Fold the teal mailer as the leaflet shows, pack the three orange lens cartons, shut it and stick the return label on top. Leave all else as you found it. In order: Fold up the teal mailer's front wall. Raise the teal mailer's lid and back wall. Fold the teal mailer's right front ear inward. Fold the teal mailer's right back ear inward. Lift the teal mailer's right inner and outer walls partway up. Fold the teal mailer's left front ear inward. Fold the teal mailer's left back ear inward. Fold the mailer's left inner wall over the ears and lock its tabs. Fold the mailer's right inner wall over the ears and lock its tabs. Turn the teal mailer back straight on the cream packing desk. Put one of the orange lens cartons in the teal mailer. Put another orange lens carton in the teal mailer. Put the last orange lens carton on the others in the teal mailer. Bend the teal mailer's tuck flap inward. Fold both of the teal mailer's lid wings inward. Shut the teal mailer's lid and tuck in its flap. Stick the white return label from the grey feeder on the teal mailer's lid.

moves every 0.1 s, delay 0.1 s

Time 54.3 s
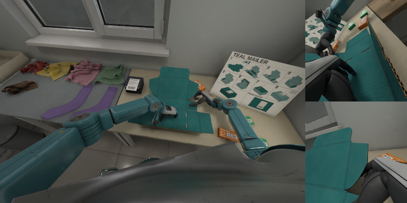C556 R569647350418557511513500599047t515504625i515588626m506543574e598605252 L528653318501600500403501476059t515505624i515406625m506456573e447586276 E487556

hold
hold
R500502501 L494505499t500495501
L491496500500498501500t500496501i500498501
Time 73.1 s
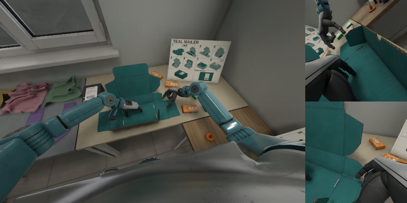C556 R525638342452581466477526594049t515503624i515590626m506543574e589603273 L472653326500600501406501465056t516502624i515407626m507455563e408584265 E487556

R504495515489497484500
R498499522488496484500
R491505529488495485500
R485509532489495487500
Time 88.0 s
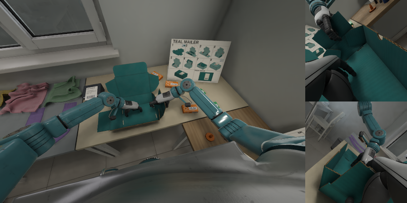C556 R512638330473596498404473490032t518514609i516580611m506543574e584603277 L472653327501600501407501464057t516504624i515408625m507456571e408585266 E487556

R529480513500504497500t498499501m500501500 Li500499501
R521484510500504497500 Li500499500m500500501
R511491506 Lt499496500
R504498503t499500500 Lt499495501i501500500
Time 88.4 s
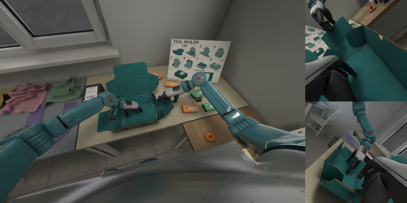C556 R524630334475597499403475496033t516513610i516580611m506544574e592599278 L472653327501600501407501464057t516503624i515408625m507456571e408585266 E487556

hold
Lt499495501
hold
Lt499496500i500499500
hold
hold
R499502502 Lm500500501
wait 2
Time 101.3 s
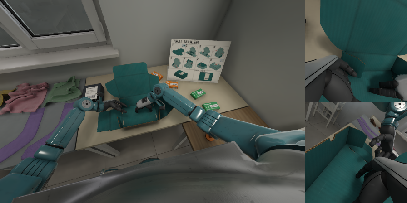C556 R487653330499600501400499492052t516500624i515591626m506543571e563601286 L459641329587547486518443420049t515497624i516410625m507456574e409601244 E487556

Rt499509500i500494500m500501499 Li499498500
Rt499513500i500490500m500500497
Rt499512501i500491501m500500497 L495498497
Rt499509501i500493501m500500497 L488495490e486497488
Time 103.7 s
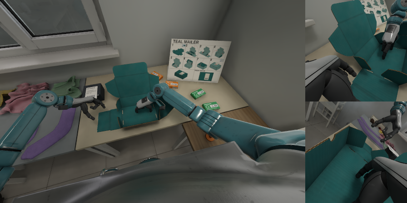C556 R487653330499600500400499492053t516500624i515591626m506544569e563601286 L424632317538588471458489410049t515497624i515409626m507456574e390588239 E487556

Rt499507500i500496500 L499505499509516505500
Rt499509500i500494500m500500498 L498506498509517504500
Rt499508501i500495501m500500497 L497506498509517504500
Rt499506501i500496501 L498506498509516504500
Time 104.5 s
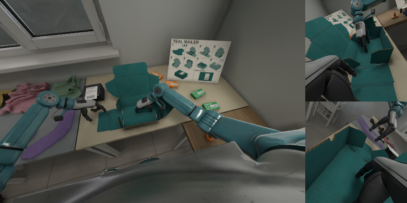C556 R487653330499600500400499492053t516500624i515591625m506544568e563601286 L422638314517597485421504439049t515497624i515409626m507456574e391588239 E487556

L497510495510517502500
Rt499505500i500497500 L496511494510516501500
Ri500498501 L496512493509516500500
Rt499504501m500500501 L496512493509516500500
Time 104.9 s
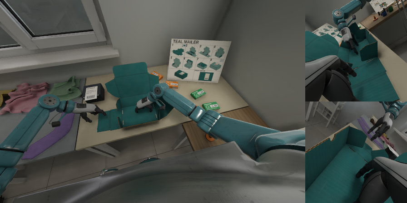C556 R487653330499600500400499492053t516500624i515592625m506544569e563601286 L420642312513599496409510460049t515497624i515409626m507456574e391589238 E487556

Rt499503501i500499501m500500502 L497510494508515500500
Ri500499500 L498508496507511499500
Rt499504501i500498500m500500502 L499505498504507499500
Rt499508500i500494500m500500499 L499503500
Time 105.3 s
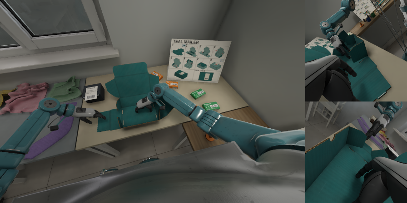C556 R487653330499600500400499492053t516500624i515591626m506544570e563601286 L420645310514599503404514477049t515497624i515409626m507456574e392590237 E487556

Rt499510500i500493500m500500497
Rt499509501
Rt499508501i500495501m500500497
R503512499t499506501i500497501 L500502501t500499499i500503497
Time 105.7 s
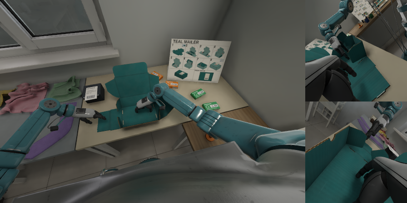C556 R487653330499600500400499492053t516500624i515591625m506544568e563601286 L419645310514599503404514478049t515497624i515409626m507456574e392590237 E487556

R504514499t499505500i500498500m500500501 L501508502t500495493i500508488
R503516499t499504500i500499500m500500502 L502515503i500504492
Rt499505500i500497500 L503519504t499496493i500503492
R504516499t499505501i500499501m500500502 L503519504t499495491i500503494
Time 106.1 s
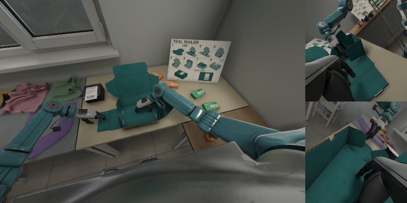C556 R487653330499600501400499492053t516499624i515591625m506544568e563601287 L420649310514599503404514478041t515492618i515416616m507456574e393591238 E487556

L503517504t500495497i500503499
Rt499504501m500500502 L504514503t501490498i501509499m500500498
L504509503t500499499i500501500m499500500
Rt499506501i500498500 L505505503t500495498i501505498m500500499
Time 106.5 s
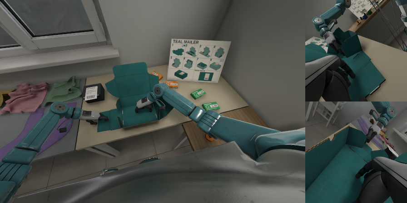C556 R487653330499600501400499492053t516499624i515590626m506544571e563601287 L422655311514599503404514478029t515484613i516424613m506456573e396593241 E487556

Rt499509501i500495500m500500499 L506503503m500500497
Rt499510501i500494500m500500497 L506502502t500499500i500500499
L505502502500501500500t500498500m500500497
Rt499508501i500497501m500500497 Lm500500498
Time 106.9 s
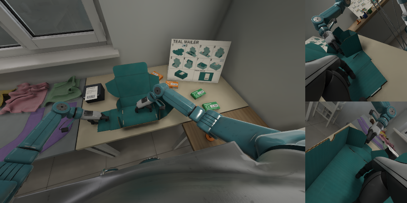C556 R487653330499600501400499492053t516499624i515590625m506544568e563601287 L423655312513599503403513478033t516488612i516424611m506456570e397594241 E487556

Rt499507500i500498500 Lt500499497i500496499m500500504
Rt499506500i500499500m500500501
Lt499498497
Rt499505501i500500501m500500502 L504501502t499497498
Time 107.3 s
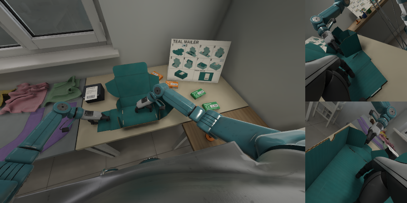C556 R487653330499600501400499492053t516499624i515591625m506544568e563601287 L423656312513599503403513478035t516489609i516420610m506456574e397594241 E487556

Rm500500502 L507500502
Rt499504501m500500502 L508500503
Ri500501500m500500502 Lt500496498
Rt499507501i500498500 L507499502t500495498
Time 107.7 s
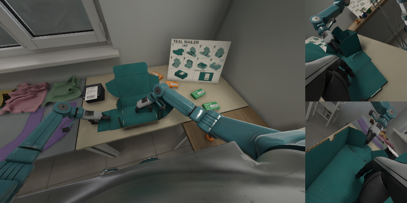C556 R487653330498600501400498492053t516498624i515590626m506544570e563601287 L424656312512599503403513478037t516490609i516420610m506456574e398594241 E487556

Rt499510501i500495500m500500499 L507498502t500494498
Rm500500497 L507495502t500493498
Rt499509501i500496501 L507491502
Rt499508500i500498500m500500497 L508486502t500492497
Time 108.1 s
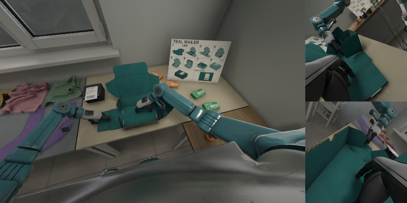C556 R487653330499600501400499492053t516498624i515590626m506544568e563601287 L424654312512599503403513478037t516489610i516420610m506456574e397593241 E487556

Rt499507500i500499500m500500499 L510484503
Rm500500501 L513483503t500492497
Rt499506501m500500502 L515484504t499492497
Rt499505501i500500501m500500502 L517486504
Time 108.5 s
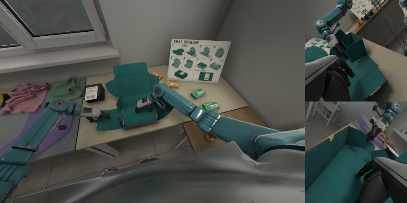C556 R487653330499600501400499492053t516498624i515590625m506544568e563601287 L426647313512599504403512478035t517488609i516420610m506456574e395592240 E487556

Rm500500502 L519488505
Rt499504501i500501500m500500502 L521491505
Rm500500502 L522494505
Rt499508501i500497500m500500501 L521497505t498496500
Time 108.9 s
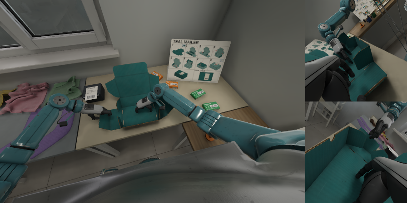C556 R487653330499600501400499492053t516498624i515590625m506544571e563601287 L432640314512599504403513478031t516484607i516420610m506456574e395592241 E487556

Rm500500498 L519500505t498497501
Rt499507500i500498500 L514502504t499499502
Rt499506500i500499500m500500499 Lt499500502
Rt499505500i500499500 Lt499502503
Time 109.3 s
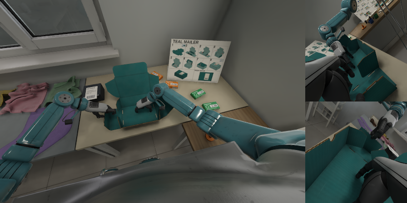C556 R487653330499600501400499492053t516499624i515591625m506544569e562601287 L437639315513599504403513478028t516481607i516420610m506456574e396593242 E487556

Ri500500501m500500501 Lt498504503
Rt499504501m500500502 Lt498505503
Lt498505503
Rm500500502 Lt499505503
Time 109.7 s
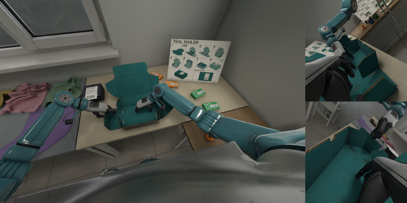C556 R487653330499600501400499492053t516499624i515591626m506544571e562601287 L437639315513599504403513478031t515484608i516420610m506456574e396593243 E487556

Lt499505504
Rt500507501i501497500
Rt500509501i501496500m500500498 Lt499504503
Rt500510501i501495500m500500497 L499506501499499498500
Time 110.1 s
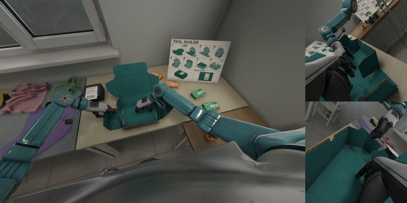C556 R487653330499600501400499492053t516499624i515590625m506544572e562601287 L437638315512599504403513478034t516487609i516420610m506456574e396592243 E487556

Rt499508501i500496501m500500497 L493506498500497497500e495499492
Rt499507501i500497501m500500497 L486505494501494494500
Rt499506500i500498500m500500499 L478506486502493491500
Ri500499500 L474507479503493487500t501500501
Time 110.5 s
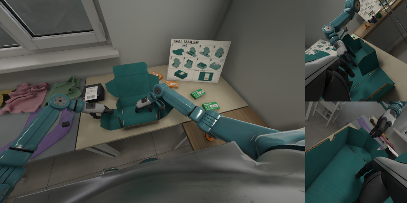C556 R487653330499600501400499492053t516499624i515590626m506544568e563601287 L433639313517598506405518473036t514489611i516420610m506456574e394592239 E487556

Rt499508500i500497500 L476510477504496485500t501499499
R504516499t499507501i500498501 L484515480504499484500t501498498
Rt499505501i500498501m500500501 L501520489505500483500
Ri500499500 L516521500505500484500t500498499
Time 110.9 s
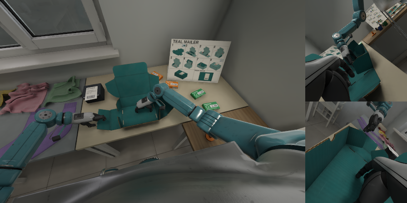C556 R487653330498600501400499492053t516499624i515590626m506544569e563601287 L427644304540591514414542470035t515488610i516420610m506456574e394595226 E487556

Rt499504501m500500502 L523515511504500488500
Rm500500502 L522507519503500492500
Ri500501500m500500502 L519501524
L517499527
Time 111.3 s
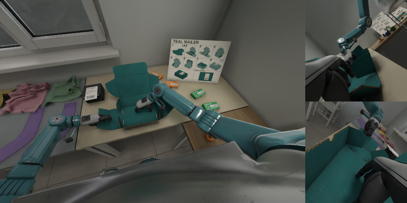C556 R487653330499600501400499492053t516498624i515590625m506544571e562601287 L437648310552584518421555473034t515487610i516420610m506456574e402600233 E487556

Rm500500501 L516496527
Rm500500501 L518492525499500502500
Rt499504500m500500501 L522485518498500506500t500499499
Rm500500501 L527480511497500510500
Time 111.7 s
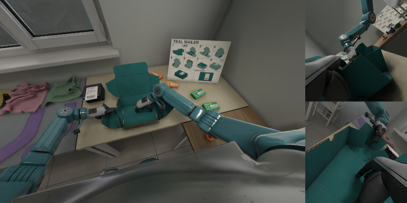C556 R487653331499600501400499492054t516497624i514589625m506544572e563601287 L443644319548586517418550472036t517489609i516420610m506456574e404599240 E487556

L531483504495500513500t499497500
L534488499494500515500t498497501
L537494497494500515500
L537499496494500514500t500499502e502497512
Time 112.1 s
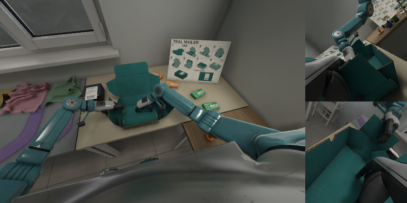C556 R487653330499600501400499492054t516497624i514590625m506544573e563601287 L454638319527596510409529469034t514486609i516420610m506456574e402597242 E487556

L531500499496500511500m500501500
L524501501497500507500
L514501501t502498500
L506501500t504498500
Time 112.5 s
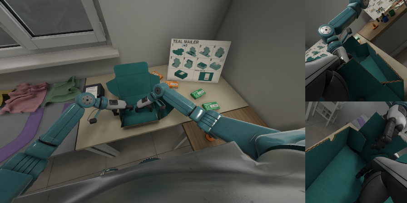C556 R487653330499600501400499492054t516497624i514590625m506544573e563601286 L463637319516599506407517468035t512488610i516420610m506456575e404596247 E487556

Lt504497499
L500501498
L491500496501499497500t505497499
L479501495502499495500
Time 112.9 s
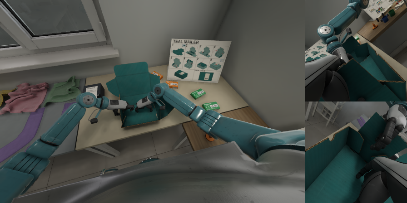C556 R487653330499600501400499492054t516498624i514590625m506544573e563601286 L462637318517598506407519468033t515487610i516420610m506457574e403596245 E487556

L467504494502499493500t503498499
L459504495502499493500m499500500
L458493496501497496500
L461482498499495500500t499500500m500499500
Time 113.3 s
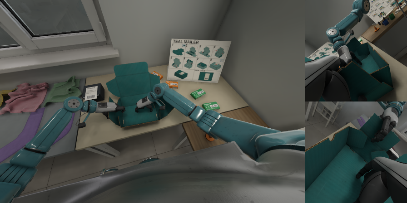C556 R487653330499600501400499492054t516498624i514590625m506544573e563601287 L449638316525596509409527467032t518485609i516420610m506457574e399596239 E487556

L470481499499496502500t498501501m501500500
L479486500499497503500t498502501
L489493501
hold
